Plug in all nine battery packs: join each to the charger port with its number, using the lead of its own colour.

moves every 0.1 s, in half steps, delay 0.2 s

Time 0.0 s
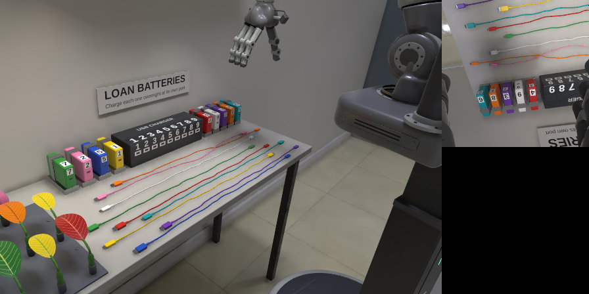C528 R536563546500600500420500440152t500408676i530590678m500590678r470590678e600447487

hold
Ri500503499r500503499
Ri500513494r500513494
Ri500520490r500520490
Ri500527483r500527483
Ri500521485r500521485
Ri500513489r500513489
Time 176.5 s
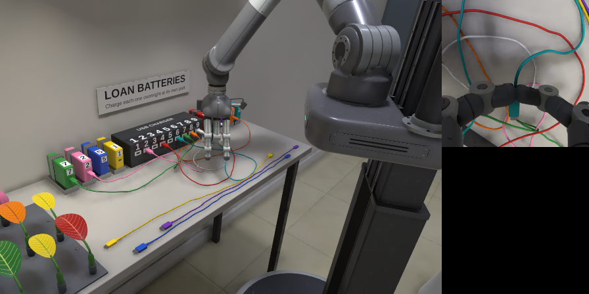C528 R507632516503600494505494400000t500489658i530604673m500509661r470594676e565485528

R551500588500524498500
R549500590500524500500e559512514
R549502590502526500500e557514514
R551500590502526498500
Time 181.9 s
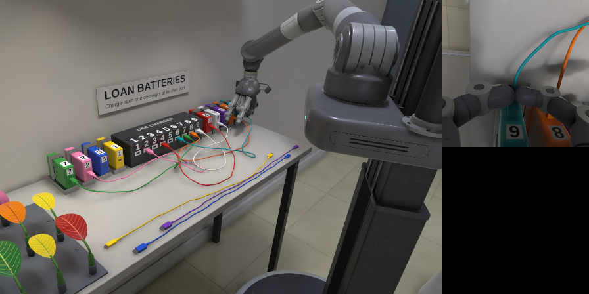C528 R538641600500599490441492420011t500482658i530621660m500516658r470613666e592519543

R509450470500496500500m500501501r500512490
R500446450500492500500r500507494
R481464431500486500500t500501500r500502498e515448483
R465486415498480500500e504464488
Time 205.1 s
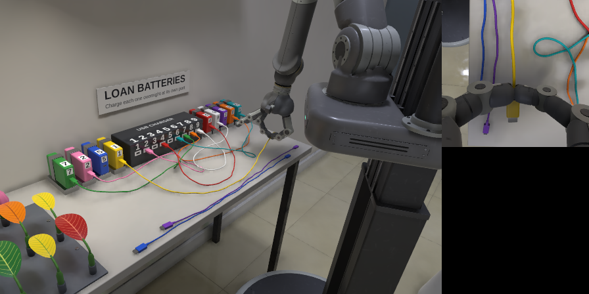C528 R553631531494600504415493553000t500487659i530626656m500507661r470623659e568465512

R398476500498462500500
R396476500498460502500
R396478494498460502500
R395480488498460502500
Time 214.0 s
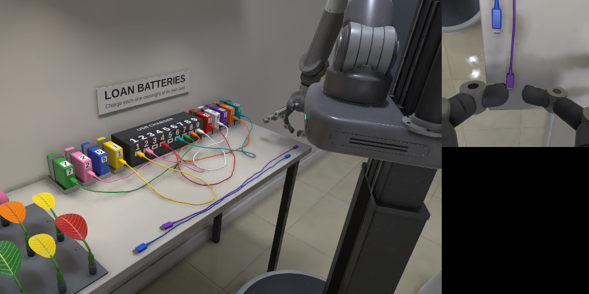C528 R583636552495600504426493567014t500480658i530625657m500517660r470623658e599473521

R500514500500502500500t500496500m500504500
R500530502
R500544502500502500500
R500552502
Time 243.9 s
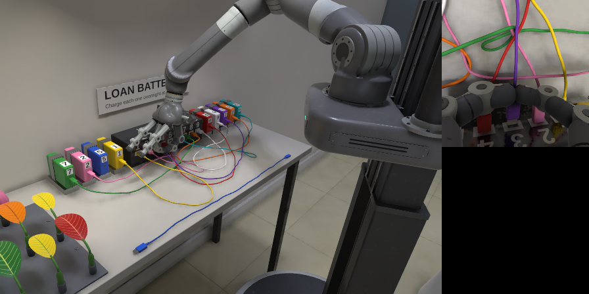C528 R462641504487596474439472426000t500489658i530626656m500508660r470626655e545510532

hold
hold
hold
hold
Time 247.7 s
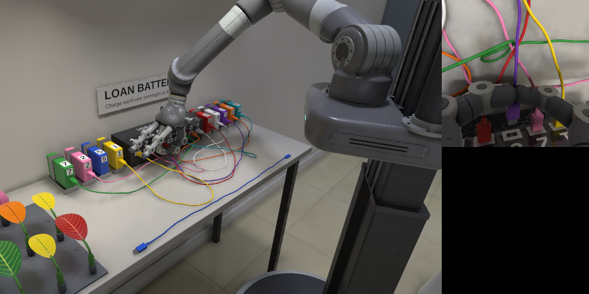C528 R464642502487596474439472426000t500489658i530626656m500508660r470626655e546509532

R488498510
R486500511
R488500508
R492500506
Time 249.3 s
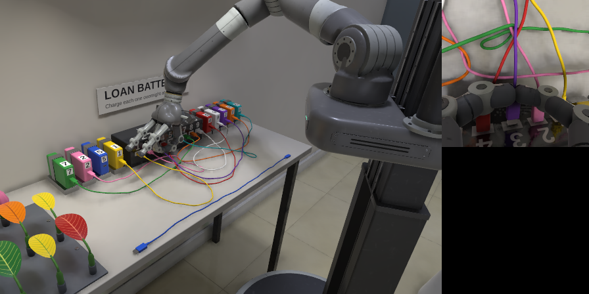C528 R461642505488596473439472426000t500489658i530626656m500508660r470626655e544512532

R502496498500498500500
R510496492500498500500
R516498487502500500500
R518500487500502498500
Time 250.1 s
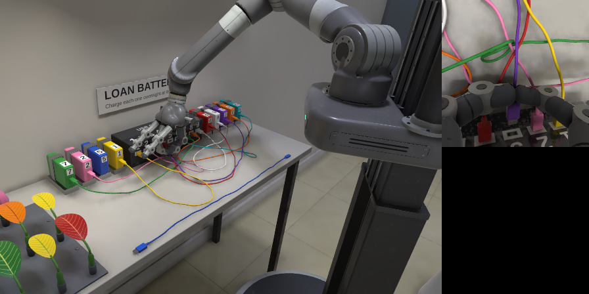C528 R464641502487596475438472426000t500489658i530626656m500508660r470626655e545509532

R498498502500500496500
R496496504500498492500
R494496504498498490500
R494496504500498488500
R494498502500498488500
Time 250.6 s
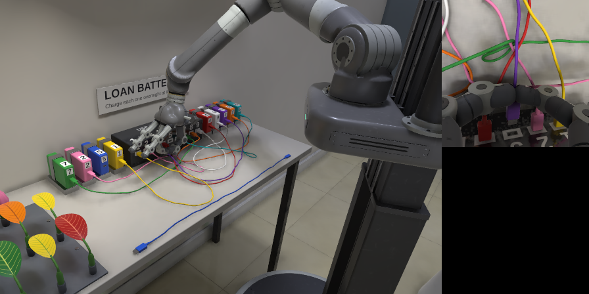C528 R464641502490596474438474426000t500489658i530626656m500508660r470626655e544509531

R494498502500498490500
R496496502500498490500
R496496504500498490500
R494498506
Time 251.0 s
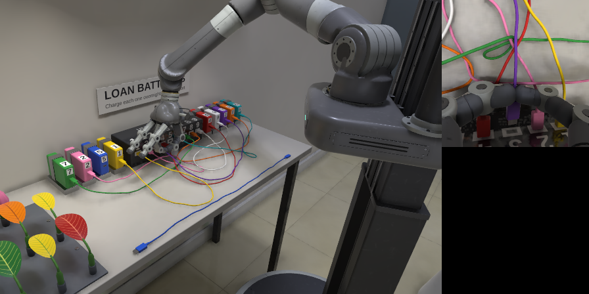C528 R463640503499596474437479425000t500489658i530626656m500508660r470626655e539511529

R492500506
R490500508
R490500508
R492500506
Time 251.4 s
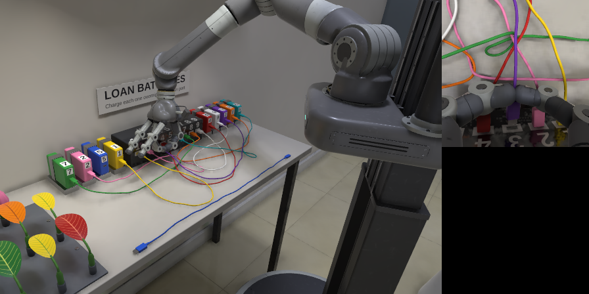C528 R462640505503596473437481425000t500489658i530626656m500508660r470626655e537513529

R492500506
R490500508
R490502508
hold
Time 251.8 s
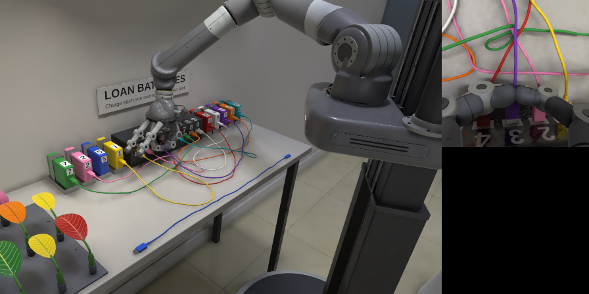C528 R460640505503596473437481425000t500489658i530626656m500508660r470626655e536514528

R492500510
hold
hold
R490500510510498504500
R488502512518496505500
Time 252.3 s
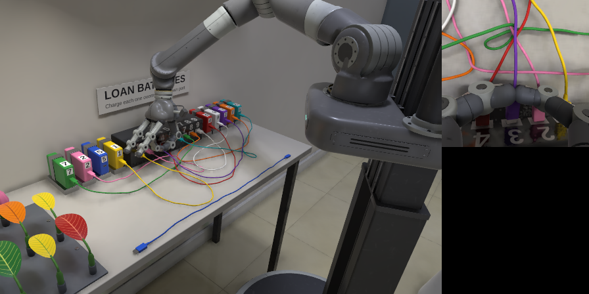C528 R460640505503596473437481425000t500489658i530626656m500508660r470626655e536514528

R486502513522494505500e481472479
R485500515522494505500e481474479
R483500517514492503500e487486486
R479498519506492502500
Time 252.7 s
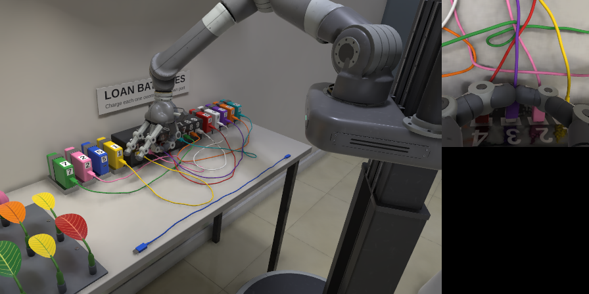C528 R460641505501599485440489421000t500489658i530626656m500508660r470626655e532508524

R483498517502494502500
R486500511
R492500506500502502500
R496500502500504502500
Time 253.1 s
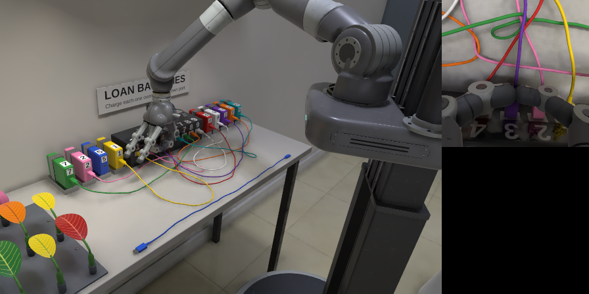C528 R459641507501599490443492418000t500489658i530626656m500508660r470626655e531507523

R502500500500504502500
R504500498500504502500
R504500496
hold
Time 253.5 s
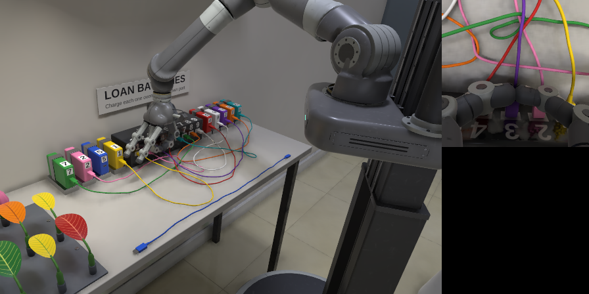C528 R459641507500600490441492420000t500489658i530626656m500508660r470626655e532506523

R504498496498500500500
hold
R504500496
Rt500497500i500499501m500505500r500499501
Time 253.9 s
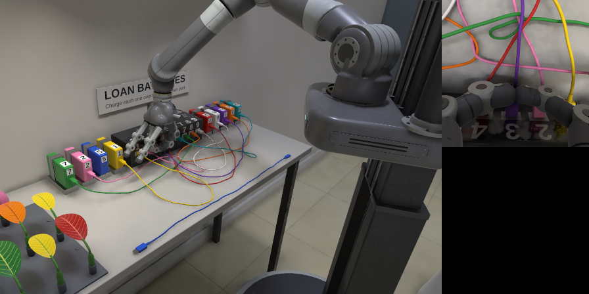C528 R459641507500599490440492420000t500489658i530626656m500508660r470626655e532506523

R502500498t500490500m500511500
R500500500t500489500m500513500
R498500502t500491500m500507500
R500496500t500497500m500501500
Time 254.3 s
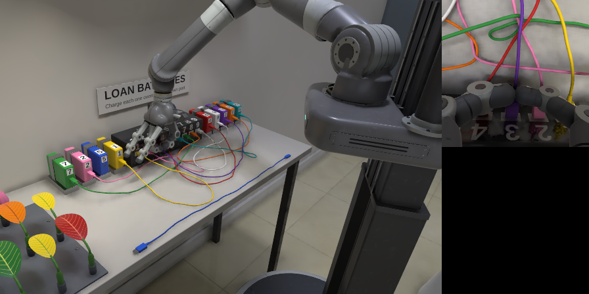C528 R459641506500599490440492420007t500484658i530625656m500514660r470625656e532506523

R506480496
R514464487500498500500t500501500
R519450467500492500500
R518448443500482500500
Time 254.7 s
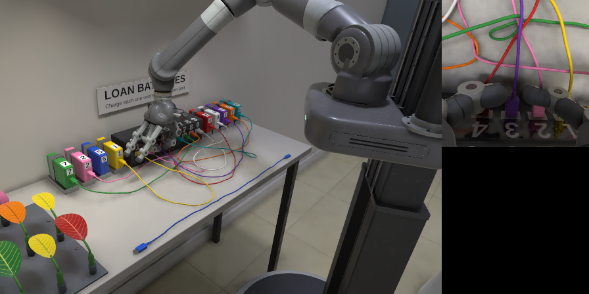C528 R460638506500599490440492420016t500479658i530625657m500518660r470625656e533502523

R513466419502468500500t500501500e495468480
R506488404502458500500e479490479
R504500396500452500500
R504500396500452502500
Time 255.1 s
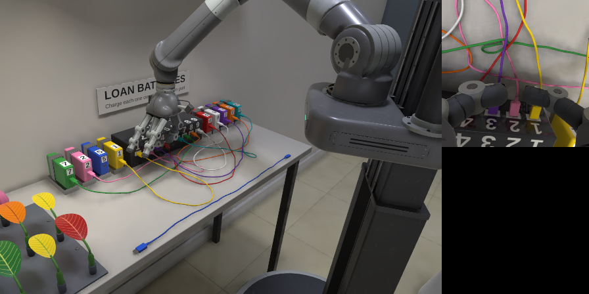C528 R463629492501600491456492411015t500480658i530625657m500518660r470625656e533495518

R506498396500454502500e463500471
R504498396500452502500e461506469
R504500396500452502500e459510468
R504502396500454502500e459512466
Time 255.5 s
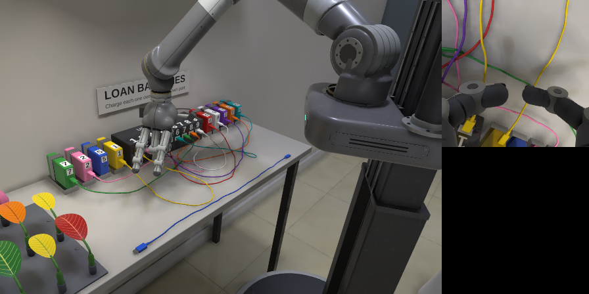C528 R464629469503600492491492401015t500480658i530625657m500518660r470625656e524495511

R504500396500454502500e457514462
R506500398498452500500e456516460
R504498398498452502500e458516458
R504500398500454502500e456520454
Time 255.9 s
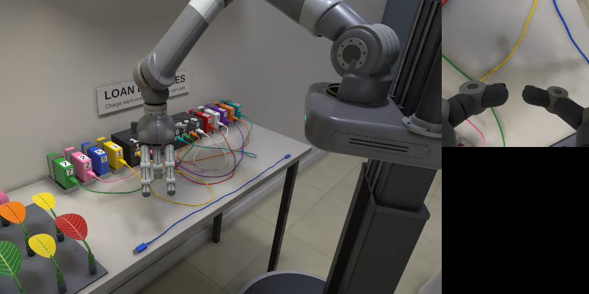C528 R465629446504600494528493404015t500480658i530625657m500518660r470625656e515498503

R506500396498454502500e456522450
R504500398498454502500e458522448
R504506404498456502500e460528447
R503514414498462502500e462532447
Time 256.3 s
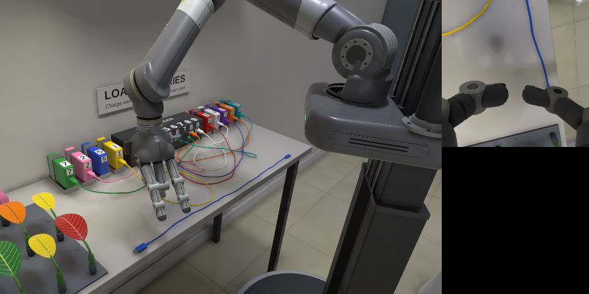C528 R466629423505600495560493420015t500480658i530625657m500518660r470625656e505502492

R502526444500474500500e471534463
R501532472498488500500e481532481
R502522492498496502500e492520494
hold
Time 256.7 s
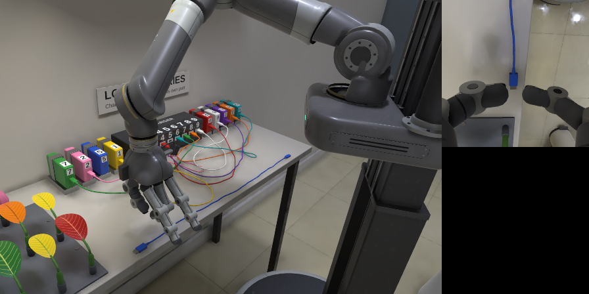C528 R467634407506600496578493438014t500480658i530625657m500518660r470625656e498509483

hold
hold
hold
hold
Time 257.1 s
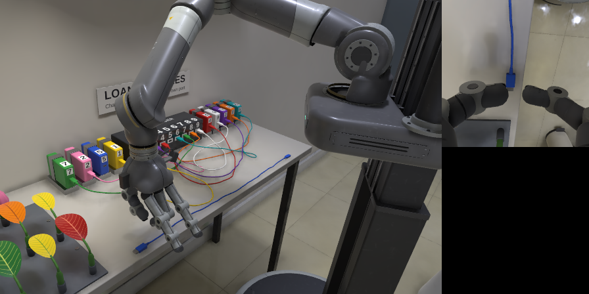C528 R467635407505600496579493438014t500480658i530625657m500518660r470625656e498510483

R500514500t500496500m500504500
R500532500500502500500
R500546498
R500552498
R500550498e490540496
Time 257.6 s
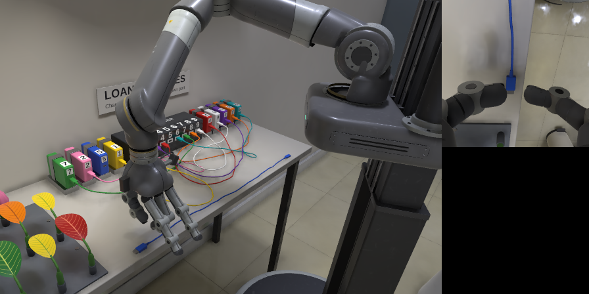C528 R467640407505600495578493438021t500477658i530625657m500521660r470625656e497513482

R500542500500500500500
R500534502
R500524500
R500512498
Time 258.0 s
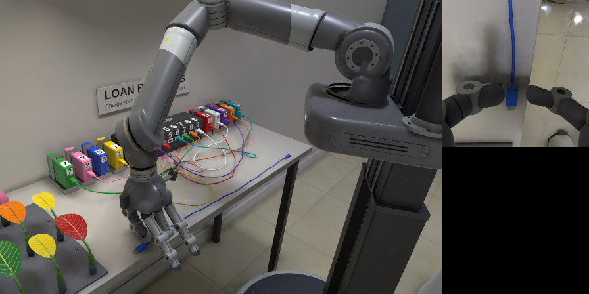C528 R467650406506600496578493438022t500476658i530625657m500522660r470625656e495521480

hold
hold
Rt500505501m500496500
Rt500506501m500495500
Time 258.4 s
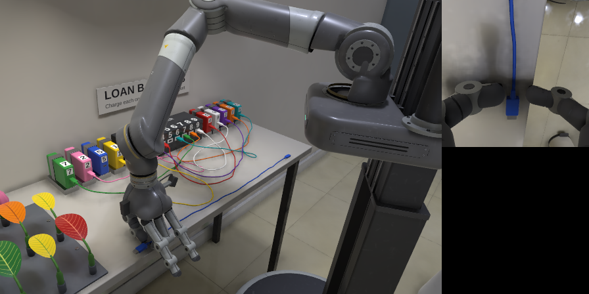C528 R467653406505600496578493438022t500476657i530625657m500522660r470625656e494522480

Rm500495500
Rt500504500m500495500
Rt500503500m500495500
Rt500503500m500495500
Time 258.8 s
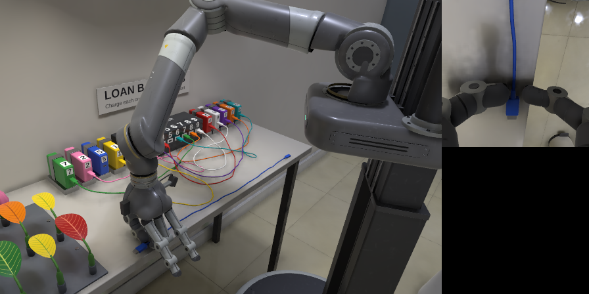C528 R467653406505600496578493438011t500482658i530625657m500516660r470625656e494522480

Rt500503500m500495500
Rt500504500m500495500
Rt500504500m500495500
Rt500504500
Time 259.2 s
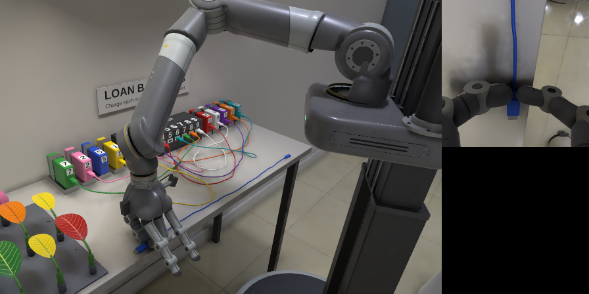C528 R467653406505600496578493438001t500485658i530625657m500510660r470625656e494522480

Rt500499500m500499500
Rt500502498i500497502m500495497r500497503
R500500500t500503498i500496504m500494496
R500488500i500495504r500495504
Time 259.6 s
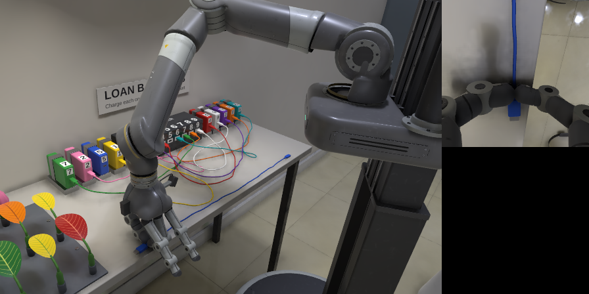C528 R467653406505600496578493438000t500487658i530624657m500508660r470624657e494522480

R500472502i500496504r500496504
R500456502t500504498i500498502m500494496r500496503
R500444500m500493496r500496503e510468510
R500438498i500502498m500492496r500499500
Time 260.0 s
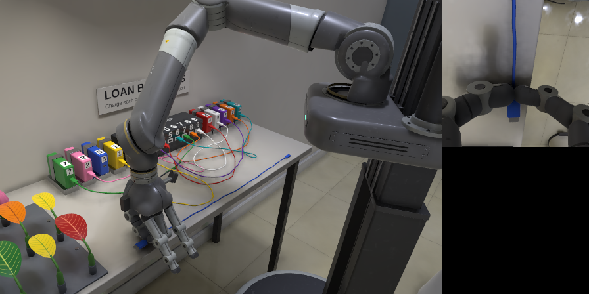C528 R467647407505600496578493438000t500487658i530618663m500508660r470620661e495517481

R500438500
R500448500t500505497i500500499m500491495r500506495
R500464500t500506497i500501499m500490494
R500482500
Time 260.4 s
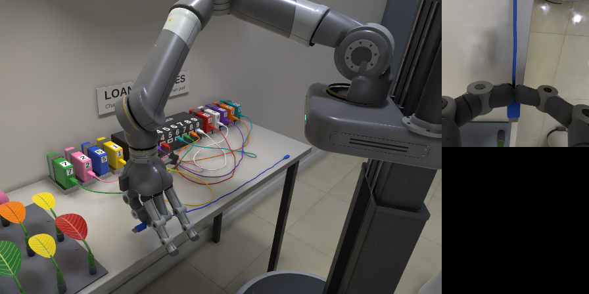C528 R467634406505600495578493438000t500487658i530616664m500508660r470614666e498508483

Rt500507496m500488493r500504497
hold
Rt500508495i500503497m500487492
Ri500508493r500508493
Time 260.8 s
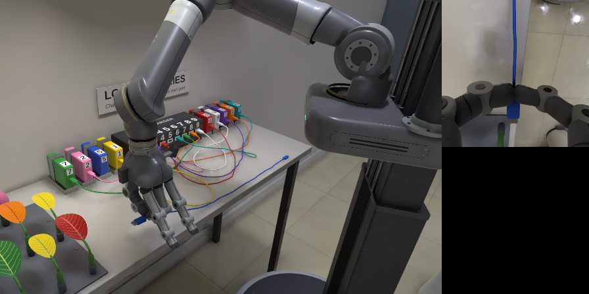C528 R467632406505600495578493438000t500487658i530615666m500507660r470615665e499507483

Ri500508493r500509492
hold
Ri500508493
Ri500508493
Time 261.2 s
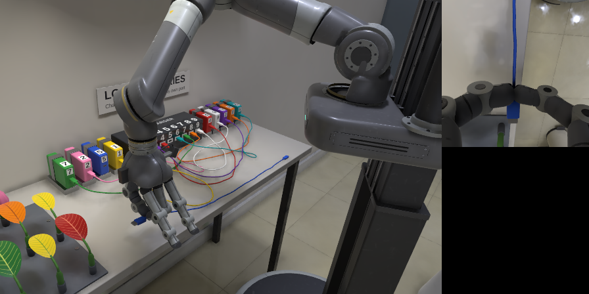C528 R467632406505600496578493438000t500487658i530617664m500507660r470623659e499507483

Ri500508493
Ri500508493
hold
hold
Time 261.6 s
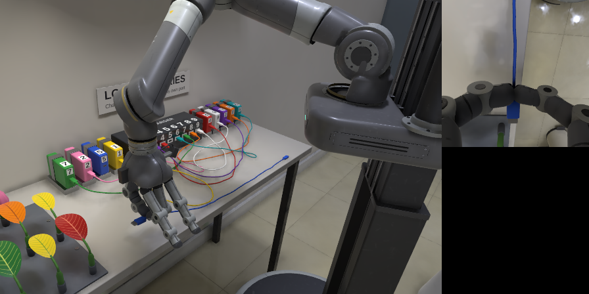C528 R467632406505600496578493438000t500487658i530623659m500507660r470624658e499507483

hold
R491496518500508500500e507502516
R480490541500518500500
R468484563500526498500
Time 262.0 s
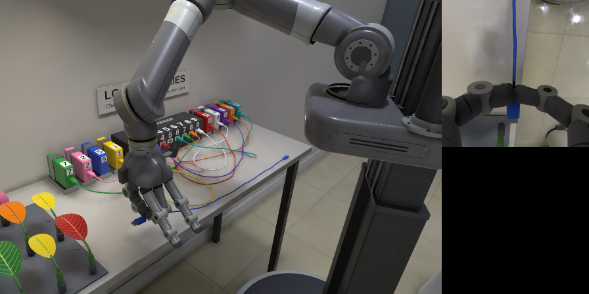C528 R466632408505600496576493436000t500487658i530627655m500507660r470624657e500507484

R459480578500532498500
R453478588502538498500e528486543
R452478594502540498500e530486543
R454480596502540500500e530486539
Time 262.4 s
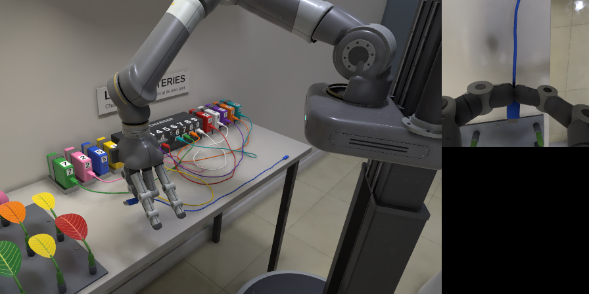C528 R458628424505600495559493419000t500487658i530627655m500507660r470624657e505504492

R460480596502540500500
R474484597500542498500
R490490598500544498500
R514498598502544498500e542482540
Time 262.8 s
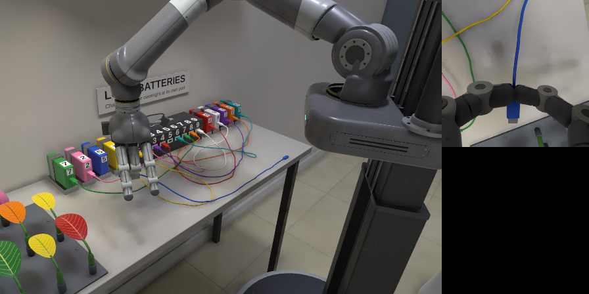C528 R449623445504600493531492405000t500487658i530627655m500507660r470624657e512500500

R534504595502544498500
R553512590500542498500
R563516586500540498500
R567516581500538498500e557476538
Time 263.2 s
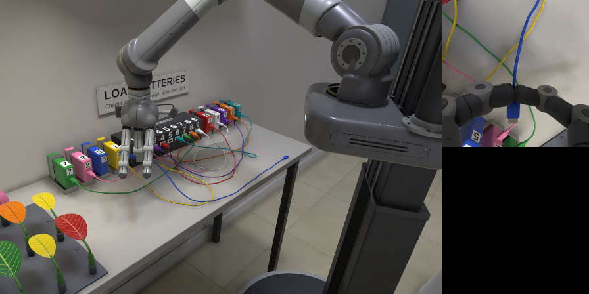C528 R455624466503600492497493400000t500487658i530627655m500507660r470624657e522495509

R567516581500538498500e559480538
R569518581500540498500e557480532
R569516581500540498500e557482528
R569516581500538498500e557486528
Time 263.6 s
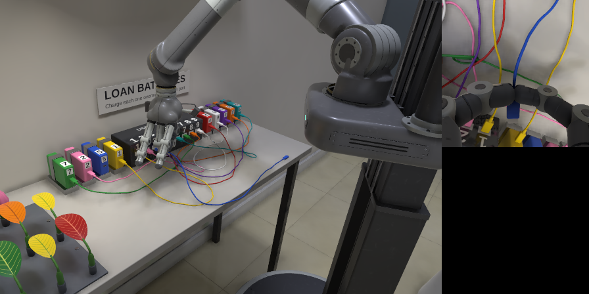C528 R470628484502600491467492406000t500487658i530627655m500507660r470624657e535490517

R565518582500538498500e553490526
R543526580500532498500e539508527
R515534577500524498500
R484538565500514498500
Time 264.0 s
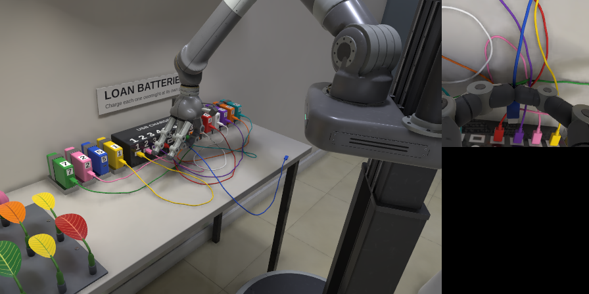C528 R483632500501600491444493417000t500487658i530627655m500507660r470624657e544488522

R464536549
R461530536502502500500
R469522525
R485512515
